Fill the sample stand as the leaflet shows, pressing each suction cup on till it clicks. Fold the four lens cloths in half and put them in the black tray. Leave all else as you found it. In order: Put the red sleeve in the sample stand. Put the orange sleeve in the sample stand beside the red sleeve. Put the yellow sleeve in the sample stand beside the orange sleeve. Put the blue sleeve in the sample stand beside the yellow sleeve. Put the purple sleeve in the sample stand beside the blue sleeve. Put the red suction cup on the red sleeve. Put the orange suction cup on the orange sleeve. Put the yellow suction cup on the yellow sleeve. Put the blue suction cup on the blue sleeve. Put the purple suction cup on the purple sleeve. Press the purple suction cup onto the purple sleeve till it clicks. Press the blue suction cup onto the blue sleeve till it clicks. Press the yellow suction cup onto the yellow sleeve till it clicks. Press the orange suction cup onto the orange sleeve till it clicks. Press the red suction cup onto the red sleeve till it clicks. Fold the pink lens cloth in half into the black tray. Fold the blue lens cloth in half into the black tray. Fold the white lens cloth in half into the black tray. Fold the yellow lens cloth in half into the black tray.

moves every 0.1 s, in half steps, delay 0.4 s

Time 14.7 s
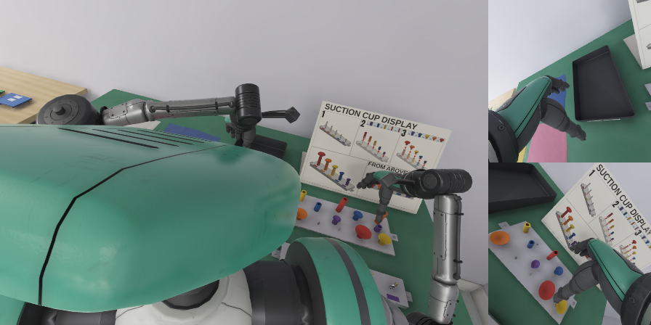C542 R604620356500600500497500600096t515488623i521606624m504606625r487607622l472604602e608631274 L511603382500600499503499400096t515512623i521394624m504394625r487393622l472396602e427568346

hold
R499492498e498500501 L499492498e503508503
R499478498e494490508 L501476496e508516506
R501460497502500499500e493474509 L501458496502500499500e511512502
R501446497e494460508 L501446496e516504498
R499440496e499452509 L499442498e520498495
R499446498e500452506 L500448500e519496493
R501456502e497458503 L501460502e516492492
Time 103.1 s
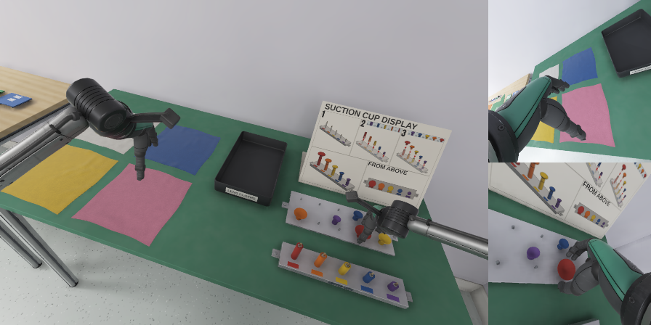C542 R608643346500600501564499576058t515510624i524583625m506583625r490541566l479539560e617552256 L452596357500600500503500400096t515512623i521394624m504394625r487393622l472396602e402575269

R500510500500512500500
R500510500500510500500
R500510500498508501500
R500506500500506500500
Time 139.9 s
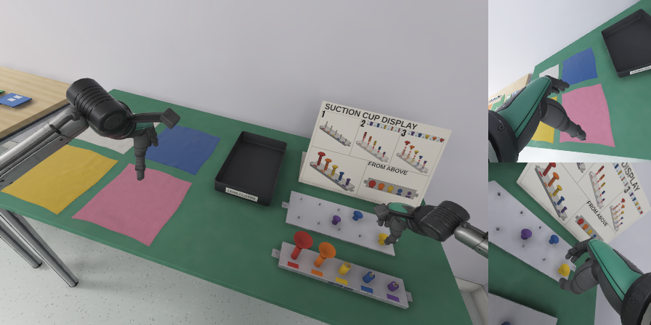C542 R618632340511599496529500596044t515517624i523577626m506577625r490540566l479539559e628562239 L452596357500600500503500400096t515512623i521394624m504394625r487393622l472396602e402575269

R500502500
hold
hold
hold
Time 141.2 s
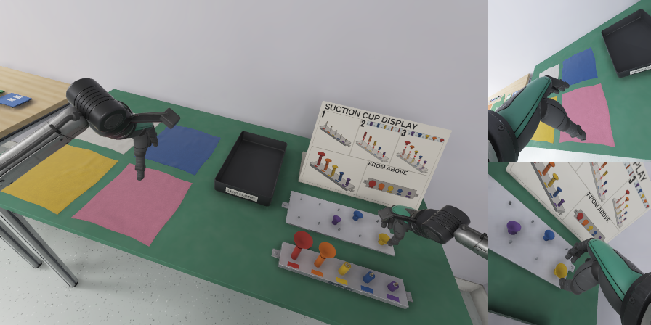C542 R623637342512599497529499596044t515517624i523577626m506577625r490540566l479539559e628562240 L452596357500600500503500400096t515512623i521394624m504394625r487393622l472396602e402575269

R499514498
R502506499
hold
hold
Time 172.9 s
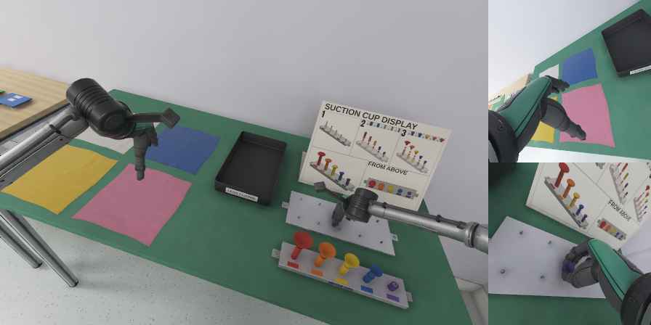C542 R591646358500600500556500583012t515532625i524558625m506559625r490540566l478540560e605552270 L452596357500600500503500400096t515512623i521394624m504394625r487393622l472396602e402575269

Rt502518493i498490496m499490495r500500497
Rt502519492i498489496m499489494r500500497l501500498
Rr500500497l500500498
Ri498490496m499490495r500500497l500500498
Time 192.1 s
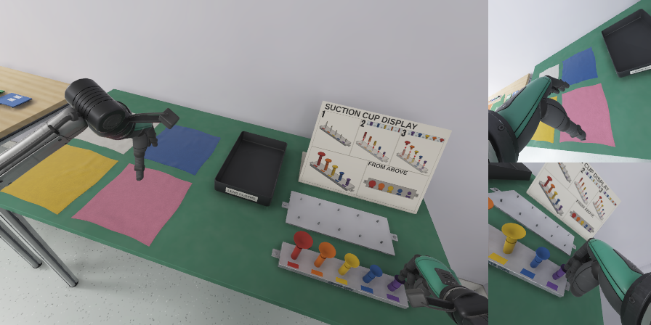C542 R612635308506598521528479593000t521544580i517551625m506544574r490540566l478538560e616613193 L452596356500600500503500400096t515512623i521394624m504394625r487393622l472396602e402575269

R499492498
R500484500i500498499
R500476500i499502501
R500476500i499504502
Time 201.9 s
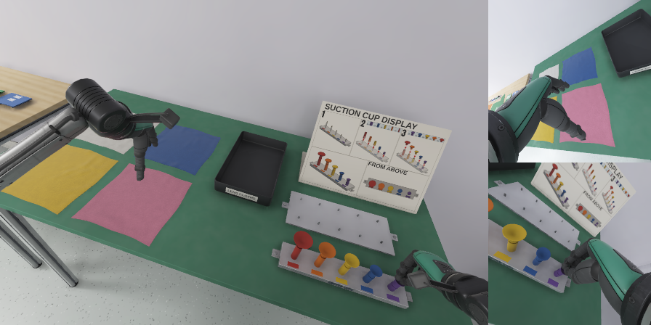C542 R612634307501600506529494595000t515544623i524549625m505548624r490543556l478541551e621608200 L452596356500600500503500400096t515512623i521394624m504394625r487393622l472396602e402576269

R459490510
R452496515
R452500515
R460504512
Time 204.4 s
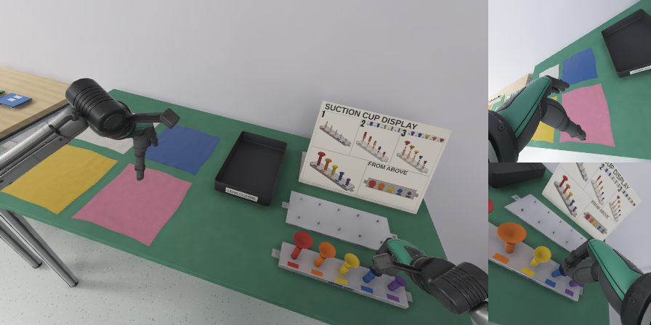C542 R597631312502600504530495595000t515544623i524550625m506549625r490543556l478541551e627600212 L452596356500600500503500400096t515512623i521394624m504394625r487393622l472396602e402575269

hold
hold
hold
hold
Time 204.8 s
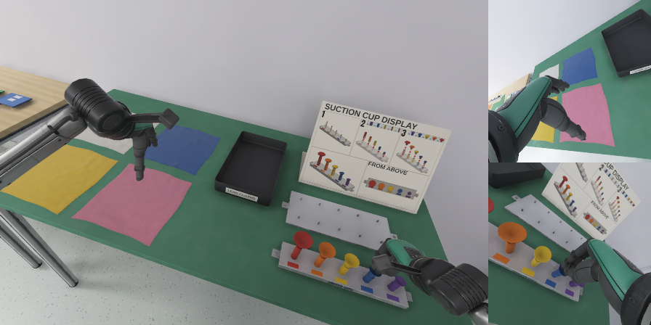C542 R597631312502600505530495595000t515544623i524550625m506549625r490543556l478541551e627600211 L452596356500600500503500400096t515512623i521394624m504394625r487393622l472396602e402575269

hold
hold
hold
hold
R500524500
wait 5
R501508502498500501500
R500510500
R497500499499498503500
R497486497
R496474499
R488468502
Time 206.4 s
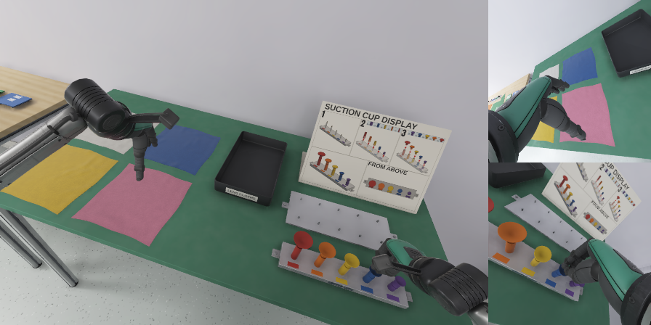C542 R597631312502600504530495595000t515544623i524550625m506549625r490543556l478541551e627600212 L452596356500600500503500400096t515512623i521394624m504394625r487393622l472396602e402575269

R473474507503498501500
R456484513
R446494515
R446498515e520404552
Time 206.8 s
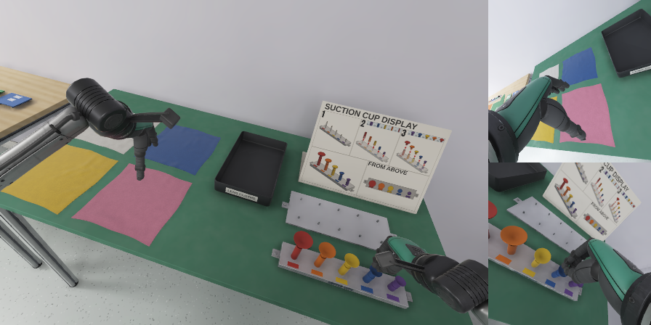C542 R596628312501600504529496596000t515544623i524550625m506549625r490543556l478541551e627600212 L452596357500600500503500400096t515512623i521394624m504394625r487393622l472396602e402575269

R454502514t501507497i498495498m500496498r500501499l500501499e519364548
R471508508t501500500i499498500m501499500e503346539
R484510502498500501500t501499500i500499500m500500499r500499501l501500501e497388527
R492506501m500500499r500498503l501499503e495442515
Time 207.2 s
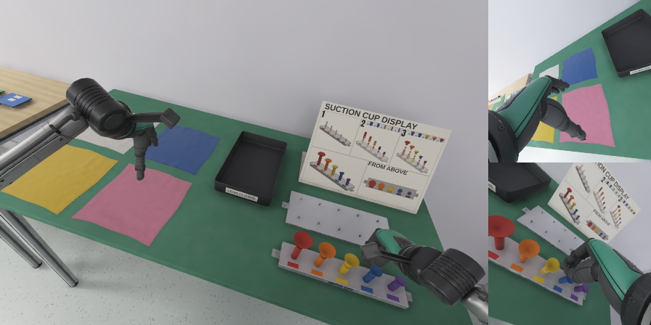C542 R587625315501600505528495596000t515544623i524550625m506549625r490543556l478541551e630592219 L452596357500600500503500400096t515512623i521394624m504394625r487393622l472396602e402575269

R494506500t500501499m499500500r500498503l501498503e498482507
R499500503501500502500r500499503l500499502e500496500
hold
R500500500l500500501
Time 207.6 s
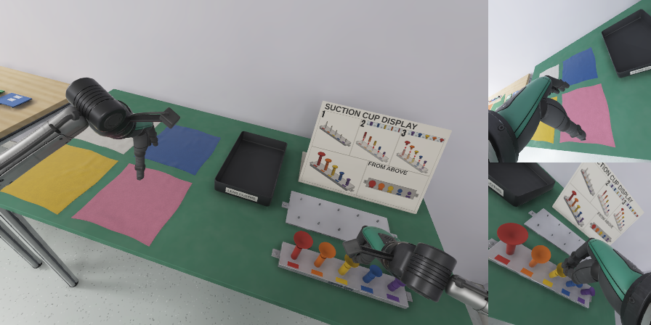C542 R582626316502600505529495596000t516542624i524550626m506549625r490543556l478542551e631565227 L452596357500600500503500400096t515512623i521394624m504394625r487393622l472396602e402575269

hold
hold
hold
R500502500i500501500m501499500
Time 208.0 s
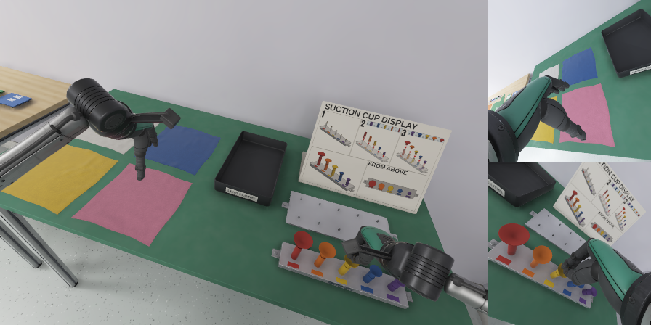C542 R582626317501600505529495596000t515542623i524549625m505549625r490541560l478540554e631563228 L452596357500600500503500400096t515512623i521394624m504394625r487393622l472396602e402575269

R501508502m501499499
R503512501t500501499
R503514501
R501516502t501504499i500501500m500499500r500500501l501500501
R503518501t501510497i499498499m499496498r499500500l501500500
R503520501t502513496i499496498m499495498r500501498l500501498
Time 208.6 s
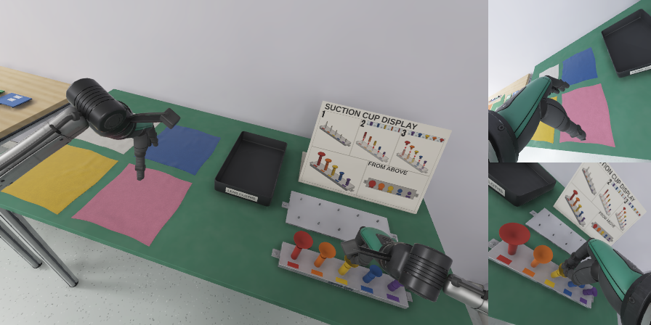C542 R582627317501600505529495596000t515541623i524549625m506549625r490541560l478540554e631562229 L452596357500600500503500400096t515512623i521394624m504394625r487393622l472396602e402575269

hold
R504520501r500501497l500501498
R504520501l500500498
Rt502513496i498497498r500501498
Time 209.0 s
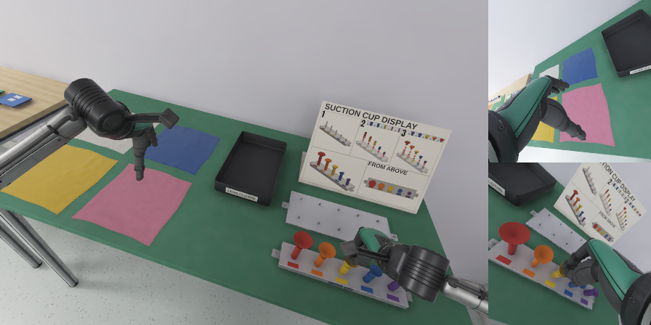C542 R581628317501600505529495596000t515541623i523548625m506548624r490541561l479540555e631561230 L452596356500600500503500400096t515512623i521394624m504394625r487393622l472396602e402575269

R504522501l500500499
hold
hold
Ri499496498
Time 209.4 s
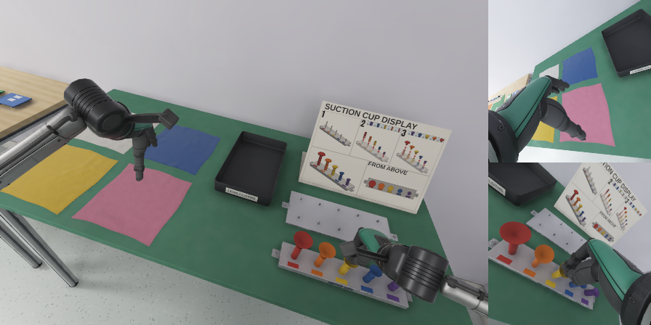C542 R581628317501600505529495596000t515542623i524547624m505547624r490542557l478542552e630561230 L452596356500600500503500400096t515512623i521394624m504394625r487393622l472396602e402575269

R507520502
hold
hold
R504522501
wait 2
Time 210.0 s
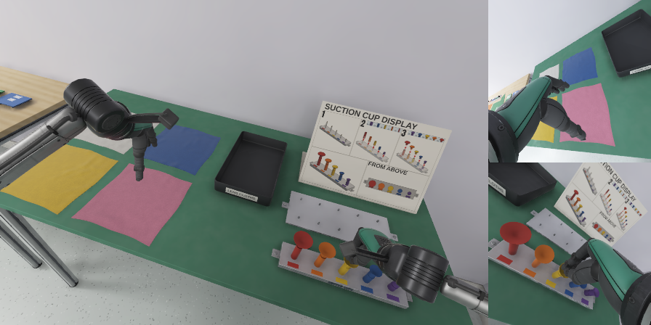C542 R581628317501600505528495596000t514542623i523547625m505548624r490543556l478542551e630561230 L452596356500600500503500400096t515512623i521394624m504394625r487393622l472396602e402575269

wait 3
R503508503
R504508501
R504498501
R501486497
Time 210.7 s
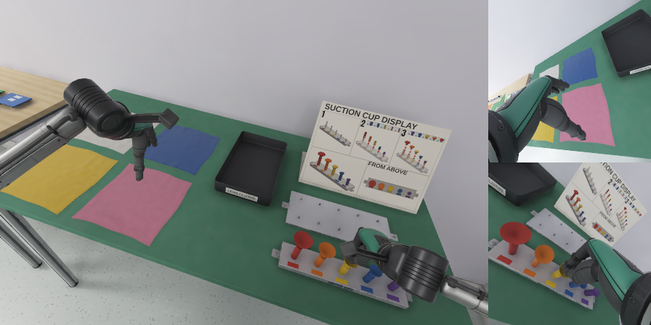C542 R581628317501600505529495596000t514542623i523547625m505548624r490543556l478542551e630561230 L452596356500600500503500400096t515512623i521394624m504394625r487393622l472396602e402575269

R496474499501500497500
R488470502
R475476507499502498500t502512496
R460484512
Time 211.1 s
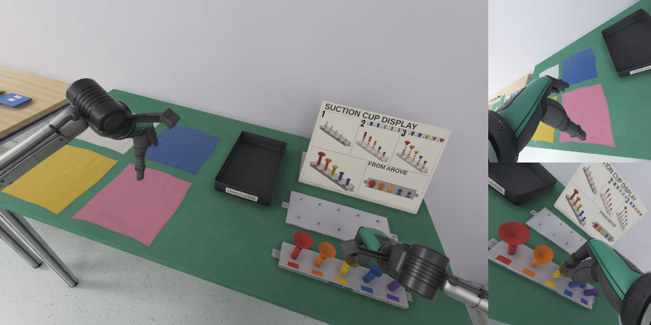C542 R582628317501600504529496596000t514543623i523547625m505548625r490543556l478542551e631561229 L452596357500600500503500400096t515512623i521394624m504394625r487393622l472396602e402576269

R450494513500500500500t502508497i499498499m501498498r499501499l500501499
R450498513t501500499i501502500m501501500r499500500l501500500
R459504510m500501500r500499502l501499502
R471508508t500502499r500498503l501498503
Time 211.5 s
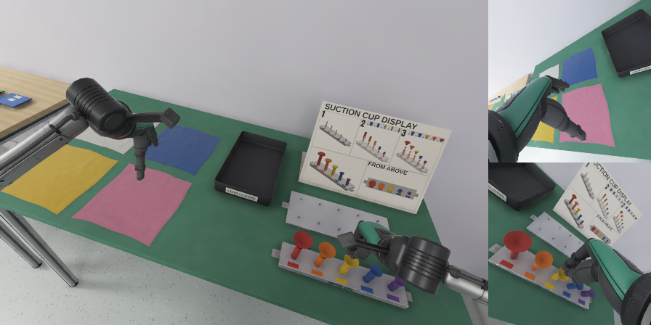C542 R578622318502600505530495595000t514543624i523547625m505548625r490543556l478542551e629555232 L452596356500600500503500400096t515512623i521394624m504394625r487393622l472396602e402575269

R482508504r500499503l501499503
R491504503i500502500
R496502501t500502499r500500501l500500501
Ri501502500
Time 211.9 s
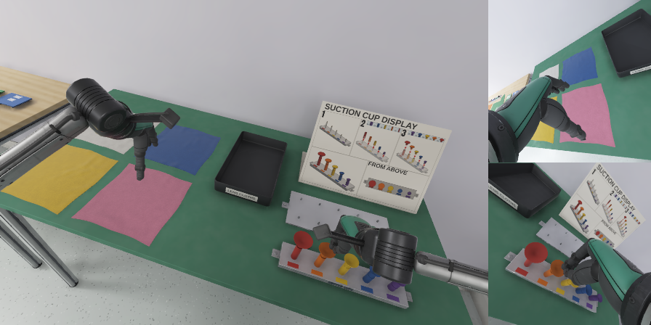C542 R569622321502600505529495595000t514541623i524547625m506549625r490542557l478541552e622544242 L452596357500600500503500400096t515512623i521394624m504394625r487393622l472396602e402575269

hold
Ri501502500
hold
hold
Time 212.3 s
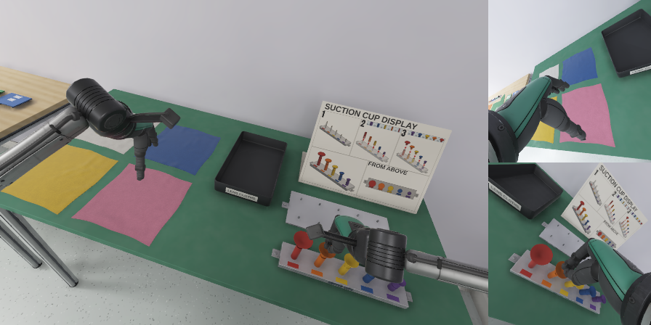C542 R567623322502600505529494595000t514541623i524547625m505550625r490542560l478540554e620542245 L452596357500600500503500400096t515512623i521394624m504394625r487393622l472396602e402575269

hold
R500504500
R501508502
R501512504i501503501
R501514504
R499516503
R500518500t501506498i499499499m500497499
R500520500t502511496i498496498m500495497r500500499l501500499
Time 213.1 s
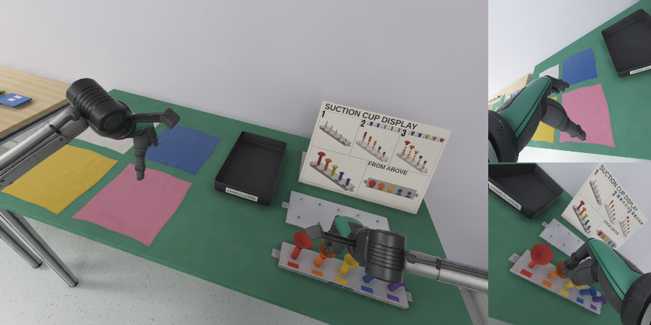C542 R567624322502600505529494595000t514541623i524547625m505550625r490542560l478540554e620543246 L452596357500600500503500400096t515512623i521394624m504394625r487393622l472396602e402575269

Rt502512496r500501498l500501498
R503522501i499497498r500501497
Rm500495498l500501498
R503520501r500501498
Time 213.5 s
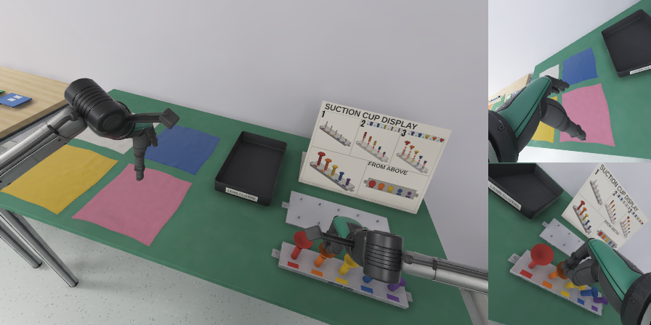C542 R567625322502600506529494595000t514542622i524548625m505550624r490542560l478540554e619543247 L452596356500600500503500400096t515512623i521394624m504394625r487393622l472396602e402575269

Rt503512497
hold
hold
R503522503
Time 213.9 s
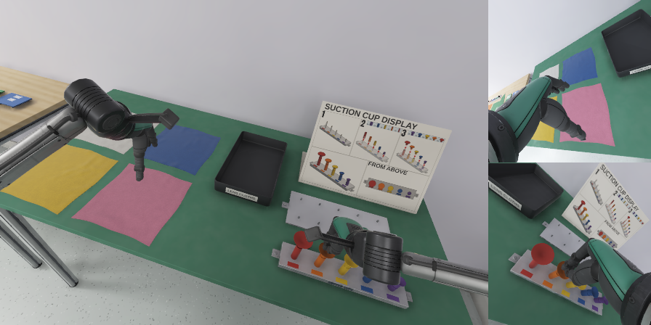C542 R567625322502600506529494595000t513543622i523546624m506549624r490543557l478541552e619543247 L452596356500600500503500400096t515512623i521394624m504394625r487393622l472396602e402575269

hold
Rt503511496
hold
R503520503
Rt503512496
hold
R501522502
Rt503511496
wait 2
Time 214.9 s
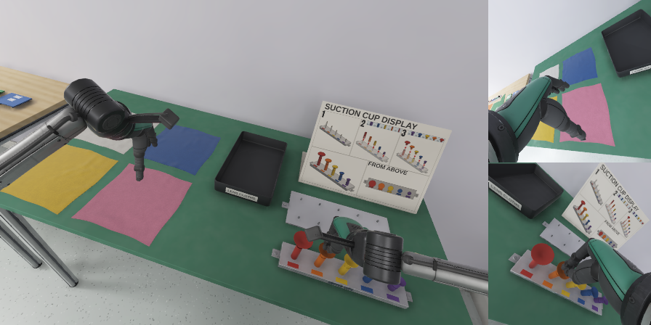C542 R567625322502600506529494595000t513543623i523546624m506550625r490543556l478541551e619543247 L452596356500600500503500400096t515512623i521394624m504394625r487393622l472396602e402575269

R501506504t503512496
R501508502
R501498502t503511496
R499486496t503510497i499498499
R493474498
R487468500t502509497m500495498r500499500
R472476506t502508497i499499499m500496498r500499501
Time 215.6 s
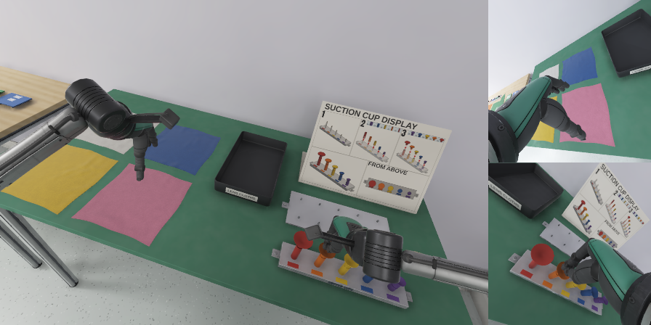C542 R567625323502600505529494595000t513543623i523546624m506550625r490543556l478541551e619543247 L452596356500600500503500400096t515512623i521394624m504394625r487393622l472396602e402576269

R458486513t502507498l501500501
R448494516498500501500t502508497r500500501
R448498516t502509497i499498499m499495497
R457502511t502507498i500499499m499496498r500501499l500500499
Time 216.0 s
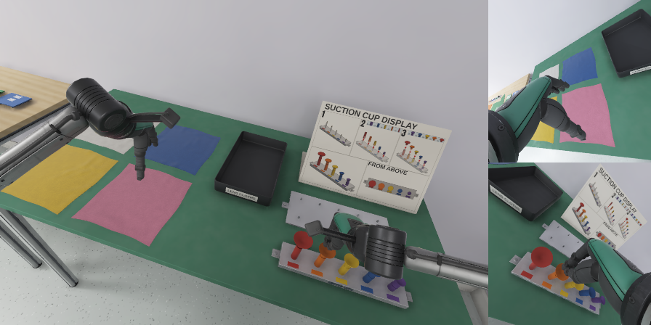C542 R565621322502600505529494595000t514543624i523547624m506550625r490543556l478541551e619541246 L452596357500600500503500400096t515512623i521394624m504394625r487393622l472396602e402575269

R470506506t501501499i501502500m500499499r500500499l500500499
R482508504r500499501l500499501
R491506503t501501499r500498503l501499503
R496504501r500499503
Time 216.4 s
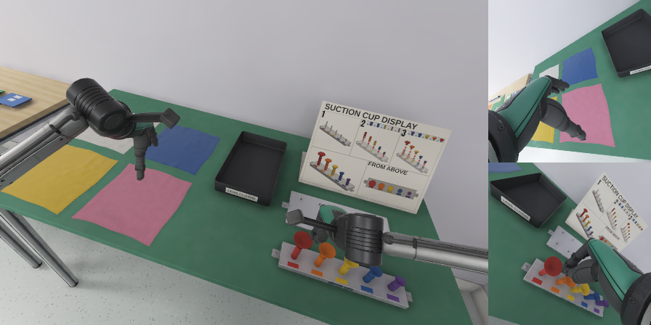C542 R556619325502600504529495595000t514543624i523547625m506550625r490543558l479541552e611536253 L452596357500600500503500400096t515512623i521394624m504394625r487393622l472396602e402575269

Ri501502500
Rm499499500l500500501
Rt500502499
Ri501503500
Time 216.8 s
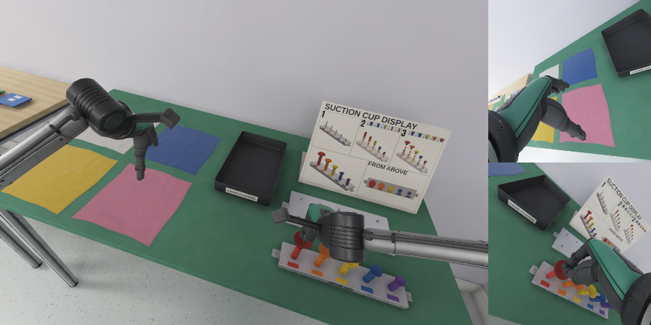C542 R551620327502600505529495596000t514542623i523547625m506550625r490542558l479540553e607535258 L452596357500600500503500400096t515512623i521394624m504394625r487393622l472396602e402575269

hold
hold
R500502500
R501508502
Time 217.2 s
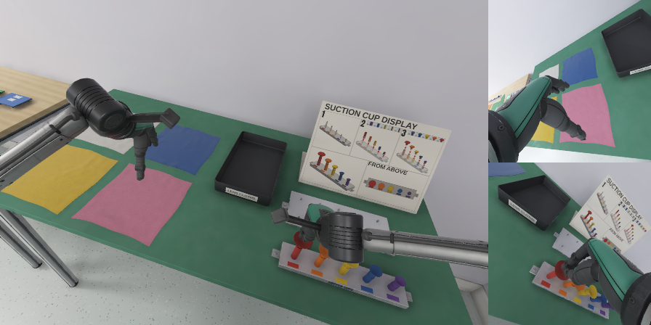C542 R551620327502600505529495595000t514542623i524547625m505550625r490541560l479540555e607535258 L452596357500600500503500400096t515512623i521394624m504394625r487393622l472396602e402575269

R501512502
R501514502
R501514502t500501500
R502518499t501507498i500500499m500498499
R503520501t502512496i499498498m500495497r500500499l500500499
R503520501t502512496r500501498l500501498
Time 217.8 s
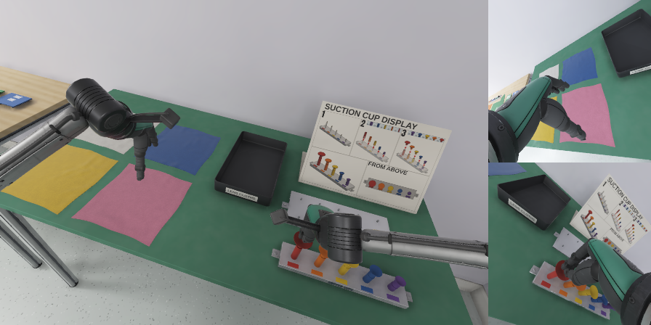C542 R551622327502600505529495596000t514542623i524547625m505550625r490541560l479540555e607535258 L452596357500600500503500400096t515512623i521394624m504394625r487393622l472396602e402575269

Rr500501497
Rt503512496l500501498
R503522503i499498498m500494497r499501498l500501498
hold
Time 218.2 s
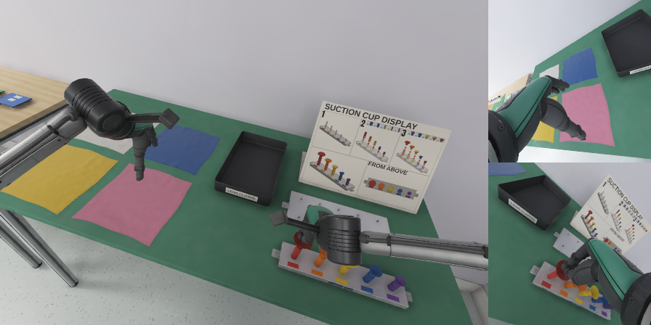C542 R551622327502600506529494596000t513542623i523546624m505550625r490541560l478540555e606535259 L452596356500600500503500400096t515512623i521394624m504394625r487393622l472396602e402575269

hold
R503518503r500500499
R503520503
hold
hold
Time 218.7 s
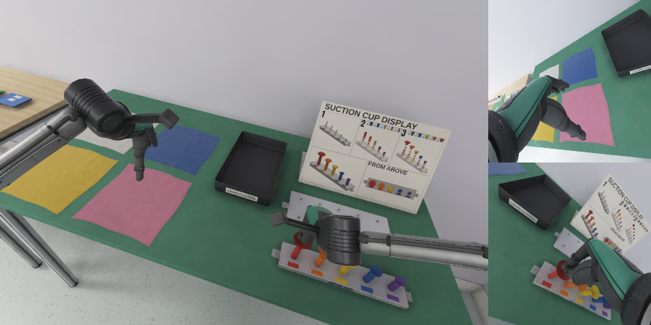C542 R551622327501600505529495596000t513543623i523546624m506550625r490543557l478542551e606535259 L452596356500600500503500400096t515512623i521394624m504394625r487393622l472396602e402575269

hold
R503522503
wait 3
R503520503
hold
hold
R503514503t505522491i497493496m499489494r500500501 L504502501500504500500
R503506503t507534482i496487493m499483490l501499501e509514501 L509502497500508500500
R503492503t507536479i496485491m497482489l501500500e518520496 L519504489500516500500
R503476503i496484491r500500499e516510490 L527504480498522501500
R502460499e509492484 L529502473500526500500
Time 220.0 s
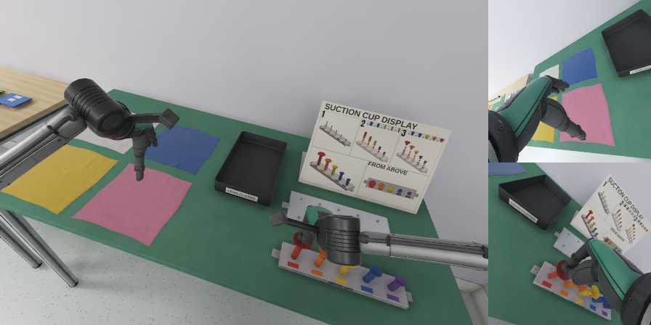C542 R551622327501600505529495596000t513543623i523546624m506550625r490543556l478542551e606535259 L452596356500600500503500400096t515512623i521394624m504394625r487393622l472396602e402575269

R499454498i496484491e507488483 L527500469500528500500
R496458499500496500500m497481487 L527502469500530500500
R492468503500492500500r500501500 L530504470500530500500
R489478506501484497500 L531504472499528498500
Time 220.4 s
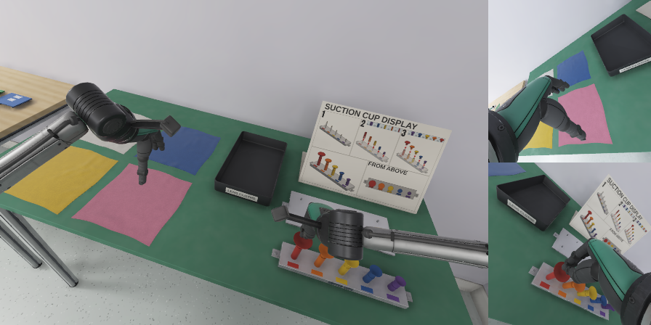C542 R551619328502600504529495596000t514547622i523546624m507551625r490543556l478542551e609538258 L456596353500600500491499400096t515512623i521394624m504394625r487393622l472396602e401576269

R486488507501478497500t506531481i496485491m498482488l499500500 L529504473499528498500
R481490507499474498500t504513494i500501500m499498497r500499502l500499501 L529504473500528500500
R481492507499472498500t502472505i505532505m500531504r500499503l501499503 L530502470500528500500
R481494507499472498500t500445502i503555500m500551502r500498508l501497506 L530502470498528501500
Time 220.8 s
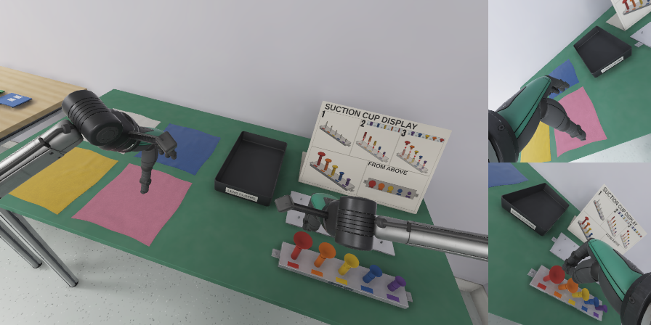C542 R550611327501600505525495597000t514547622i522547624m507551625r490543556l478542551e610536255 L462597347500600500470500405096t515512623i521394624m504394625r487393622l472396602e399578267

R482494509499472498500t500445501i502544499r500498507l501498507 L531502472498528501500
R482494509502472499500t501464495i498529495m500528496 L531504472500528500500
R481494507502472499500t501485497r500500502l500500502 L531504472500528500500
R481494507499472498500i498505499r500500502l500500501 L530504470499528498500
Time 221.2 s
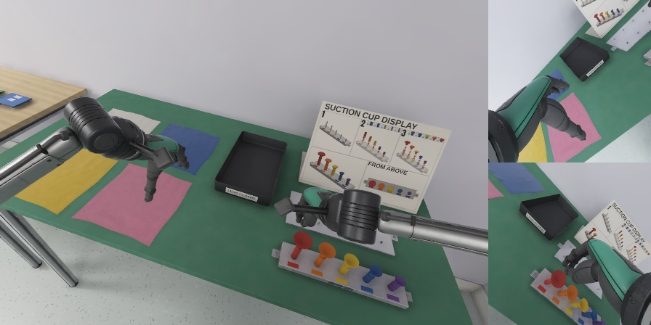C542 R547610329503600505507495600016t515536625i526566628m506568628r490542559l479541553e610536254 L468597341500600500452500412096t515512623i521394624m504394625r487393622l472396602e398579266

R481492507499472498500t500499500m500500499r500500501 L530502470499530498500e503500501
R482494509499472498500 L528502471500528500500
R482494509502472499500 L529502473500528500500
R481494507502472499500 L531504472500528500500
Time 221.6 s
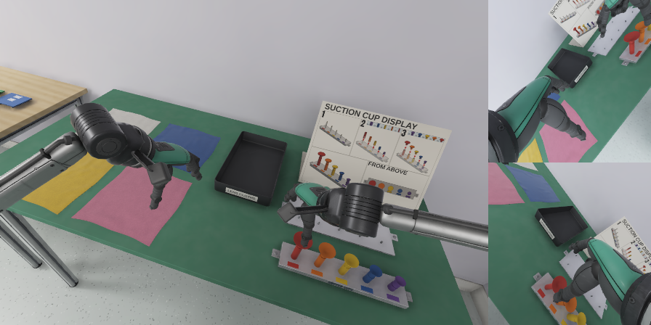C542 R543608331503600506487495599096t515487623i525606624m506607626r490541565l479539559e611536254 L475598335499600500435500424096t515512623i521394624m504394625r487393622l472396602e399580266

R481492507499472498500 L531502472500528500500
R482492509499472498500 L530502470498528501500
R481494507499472498500 L528504471498528501500
R481494507500472500500 L530504470500528500500
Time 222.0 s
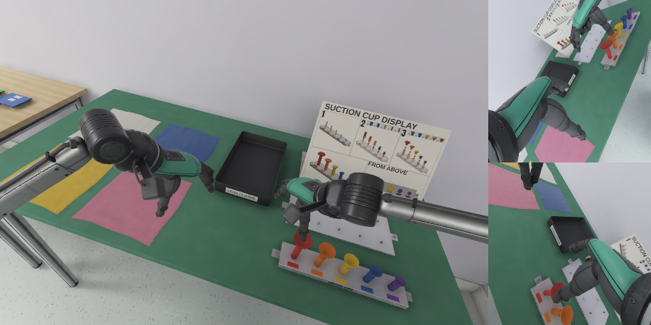C542 R539607333503600507467495594096t516488623i524605624m506606625r490540566l479539560e610536255 L480599329500600500421500439096t515512623i521394624m504394625r487393622l472396602e400581266

R481494507500472500500 L530504470499530498500
R482492509501472497500 L531502472500530500500
R482492509501472497500 L531502472500528500500
R481494507499472498500 L531502472500528500500
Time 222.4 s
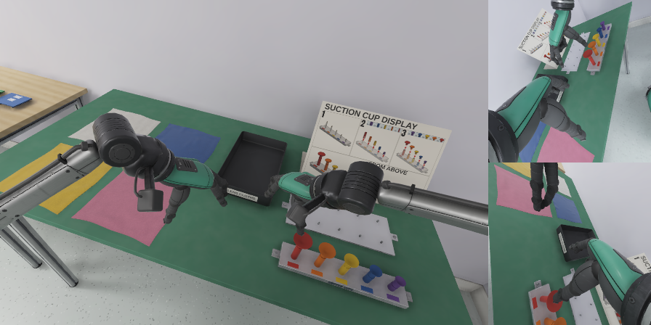C542 R535606334504600507448496585096t516488623i524605624m506606625r490540566l479539560e609537257 L487599323499600500410499456096t515512623i521394624m504394625r487393622l472396602e402582268

R481494507499472498500 L528504471498528501500
R482494509499472498500 L530502470498528501500
R482494509500472500500 L530502470500528500500
R483494506500472500500 L531504472500528500500
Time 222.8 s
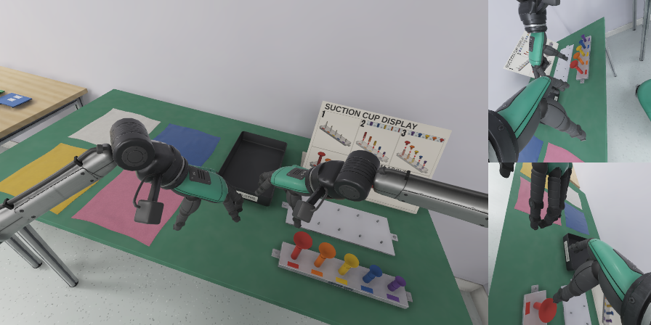C542 R531604336504600508432497573096t516488623i524605624m506606625r490540566l479539560e608539260 L493600317500600500403500476096t515512623i521394624m504394625r487393622l472396602e405584270

R483492506501472497500 L531504472499528498500e519500512
R482492509501472497500 L530502470500528500500
R480494509499472498500 L528502471500528500500
R481494507499474498500 L529502473500528500500
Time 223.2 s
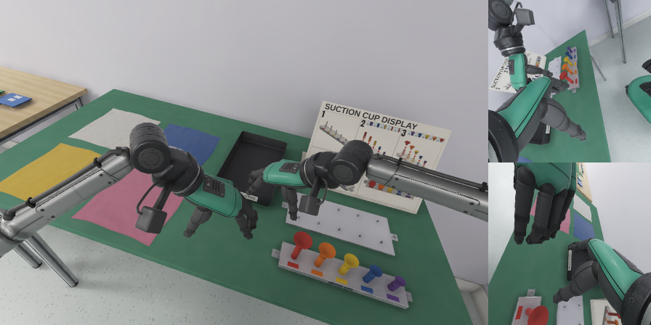C542 R527603338503600508419498558096t516488623i524605624m506606625r490540566l479539560e607542263 L499600311499600500400500496096t515512623i521394624m504394625r487393622l472396602e409585273

R483494506500476500500 L527502474498526501500
R487494505500482500500 L521502480500518500500
R492498503500488500500 L512502487500512500500
R496498501 L506500494
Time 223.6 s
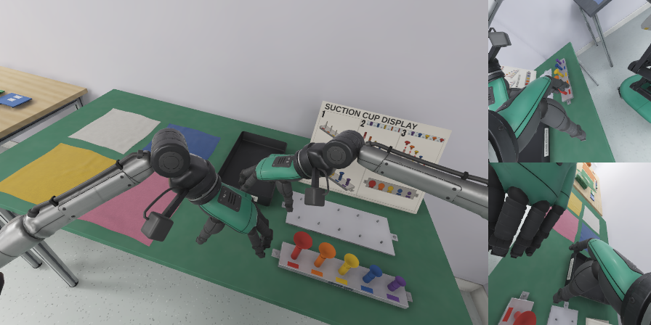C542 R523602339503600509409500541096t516488623i524605624m506606625r490540566l479539560e604545268 L505601305500600500401500517096t515512623i521394624m504394625r487393622l472396602e414585276

R500500500500498500500
hold
hold
hold
